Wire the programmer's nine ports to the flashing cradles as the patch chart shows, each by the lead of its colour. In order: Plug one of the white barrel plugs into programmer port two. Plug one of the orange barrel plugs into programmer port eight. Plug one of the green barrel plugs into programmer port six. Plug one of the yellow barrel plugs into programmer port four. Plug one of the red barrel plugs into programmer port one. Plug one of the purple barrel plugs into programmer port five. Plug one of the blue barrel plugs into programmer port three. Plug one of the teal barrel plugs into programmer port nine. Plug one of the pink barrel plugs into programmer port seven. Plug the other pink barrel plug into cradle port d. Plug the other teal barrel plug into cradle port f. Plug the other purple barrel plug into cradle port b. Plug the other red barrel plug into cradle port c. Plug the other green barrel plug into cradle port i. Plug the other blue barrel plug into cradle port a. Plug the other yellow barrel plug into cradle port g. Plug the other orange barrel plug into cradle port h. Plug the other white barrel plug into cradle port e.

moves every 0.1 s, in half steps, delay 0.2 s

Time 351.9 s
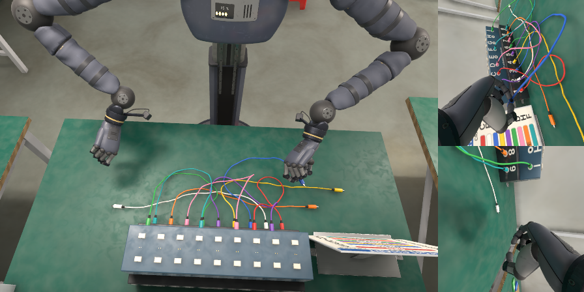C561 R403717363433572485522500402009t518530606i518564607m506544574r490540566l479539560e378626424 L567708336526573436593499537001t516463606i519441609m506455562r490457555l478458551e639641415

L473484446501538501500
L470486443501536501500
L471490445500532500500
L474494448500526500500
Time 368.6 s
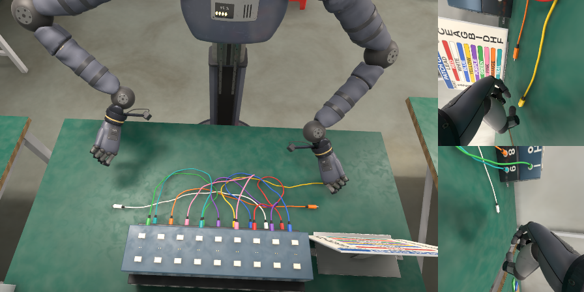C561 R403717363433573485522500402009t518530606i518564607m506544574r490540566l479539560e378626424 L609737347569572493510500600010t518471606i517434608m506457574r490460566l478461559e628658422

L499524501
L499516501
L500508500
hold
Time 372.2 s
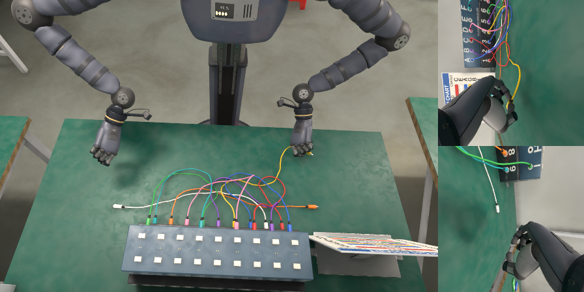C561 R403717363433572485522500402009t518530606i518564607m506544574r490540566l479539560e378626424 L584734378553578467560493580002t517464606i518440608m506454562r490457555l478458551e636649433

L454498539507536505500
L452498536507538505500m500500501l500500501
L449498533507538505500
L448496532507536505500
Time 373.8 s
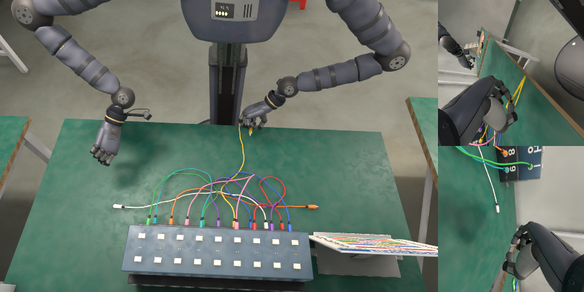C561 R403717363433572485522500402009t518530606i518564607m506544574r490540566l479539560e378626424 L532731398493589456598498480002t517464606i518440607m506454563r490457556l478458551e632651414

L404466490500512500500t502480487i504519487e427528429
L403458483494500500500t502483490i504516490e423538454
L406452478492492500500t501487493i502513492m500500499r499499499l500499499e419540465
L411448468490490498500t501490495i502510494e418532464
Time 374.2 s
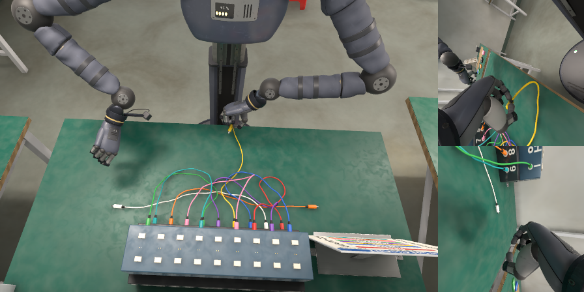C561 R403717363433572485522500402009t518530606i518564607m506544574r490540566l479539560e378626424 L512724397486590458594499466002t517464606i518441607m506454563r490457556l478458551e619657397

L420446454490490498500e421520461
L428448439490490498500r500500501l500500501
L438454424489490500500
L448462414489492500500
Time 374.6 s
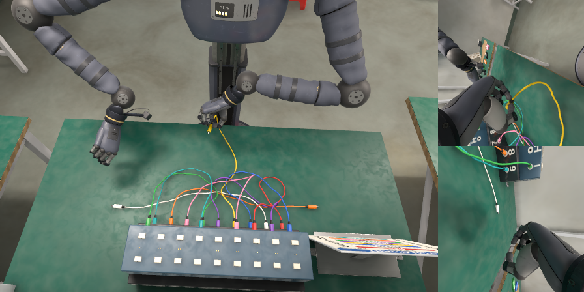C561 R403717363433572485522500402009t518530606i518564607m506544574r490540566l479539560e378626424 L494713388490586450596495473002t517464606i518441607m506454562r490456555l478457550e601663389

L459470408489492500500t501489494i502511493m500500501
L467476402489490500500i502511494
L472482398489490500500t501488493i502512492
L475488396487490498500t502485492i503514491
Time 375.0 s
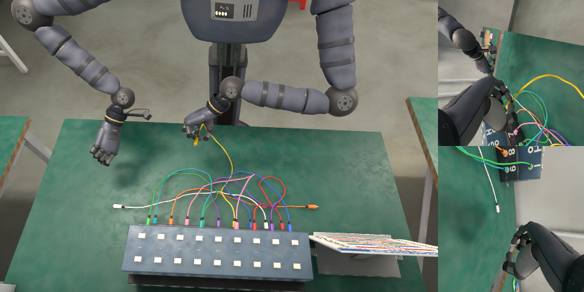C561 R403717363433572485522500402009t518530606i518564607m506544574r490540566l479539560e378626424 L484706369495582443598492480002t517464606i518441607m506454562r490456556l478458551e589661380

L482492394487490498500t502483490i504516489e473474468
L485496395490492498500t502481489i504518488
L486498393492492500500t503479487i505520486
L489502396492492500500t502481489i504518488
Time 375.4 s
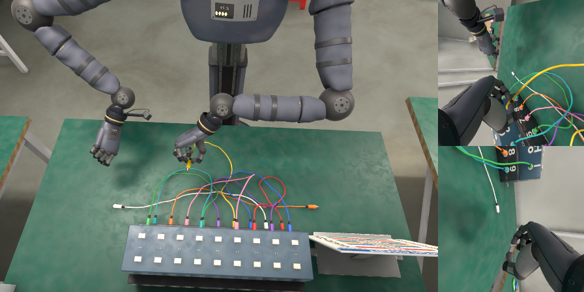C561 R403717363433573485522500402009t518530606i518564607m506544574r490540566l479539560e378626424 L479703346501577436599489488002t517464606i518441607m506454563r490456556l478458551e582656373

L491502405492494500500t503479487i505520486
L494504416492496500500t503478486i505521485
L496502436
L498502459
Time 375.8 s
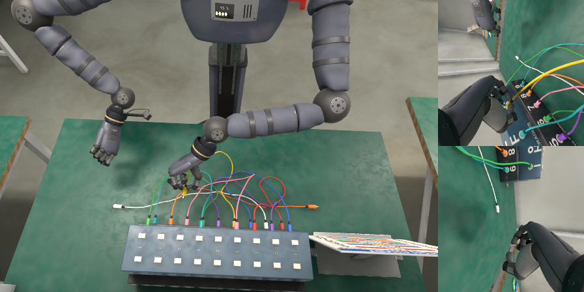C561 R403717363433572485522500402009t518530606i518564607m506544574r490540566l479539560e378626424 L477703324505573432599488494001t516464606i518441608m506454563r490456556l478458551e576652368

L499500479t503480487i504519486
Lt502484490i503516489m500500499r500500499l501500499
Lt501489494i502512493m500500498l500500499
Lt501491495i501511494m500500499
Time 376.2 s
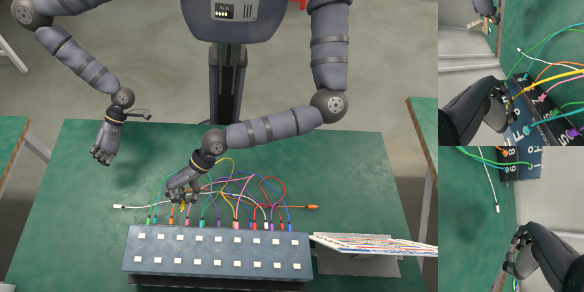C561 R403717363433573485522500402009t518530606i518564607m506544574r490540566l479539560e378626424 L477704316505572431599488494001t516464606i519441608m506454563r490456556l478458551e573649366

hold
Li502511493m500500501l501500500
hold
L501506499503498500500
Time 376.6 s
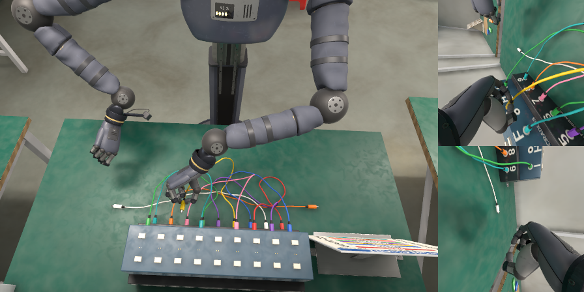C561 R403717363433573485522500402009t518530606i518564607m506544574r490540566l479539560e378626424 L477704316505572431599488494002t516464606i518441608m506454561r490457555l477458550e574649366

L502514496506496500500
L500522492508496500500
L499526490513496499500
L499524490513496499500
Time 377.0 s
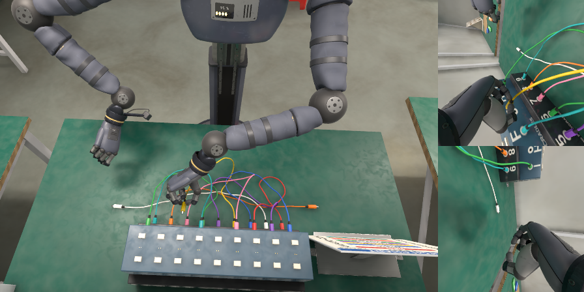C561 R403717363433572485522500402009t518530606i518564607m506544574r490540566l479539560e378626424 L477706316506574433599488496002t516464606i518441608m506454562r490457555l478458550e573650366

L500518489510496499500
L502514487507498499500
L499512484506498500500
L499510484
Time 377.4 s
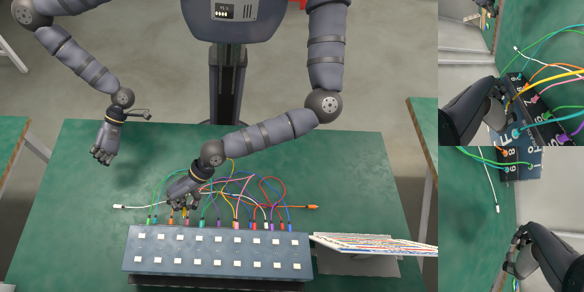C561 R403717363433573485522500402009t518530606i518564607m506544574r490540566l479539560e378626424 L477711313509579440599487497002t516464606i518441608m506454562r490457555l478458550e570649365

L499506484e490490495
L499504487
L499502487
L500500489
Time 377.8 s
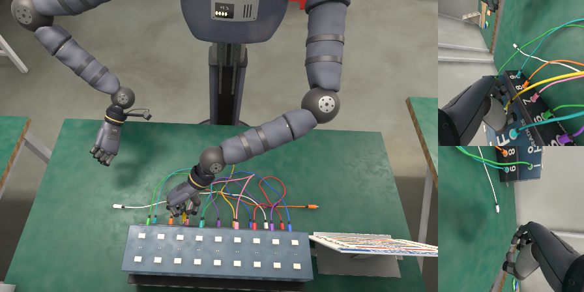C561 R403717363433573485522500402009t518530606i518564607m506544574r490540566l479539560e378626424 L477713310509580441599488498002t516464606i518441608m506454562r490457555l478458550e567648365

L500498489
L500500489
L500500489
L500498492
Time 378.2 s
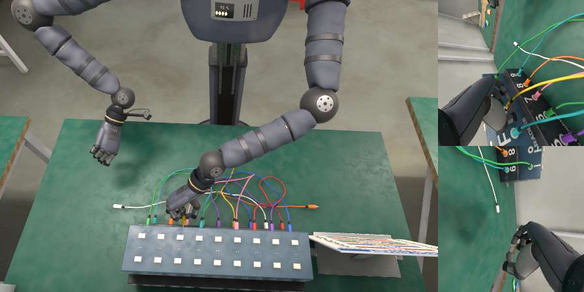C561 R403717363433573485522500402009t518530606i518564607m506544574r490540566l479539560e378626424 L477713308509580441599488498002t516464606i518441608m506454562r490457555l478458550e566647364

L500496492500500500500t502490495r500500501l500501501
L502498490494500500500t502488493i503512492
L502500490482500501500t502485492i503514491
L503500492480500502500t502483490i503516490
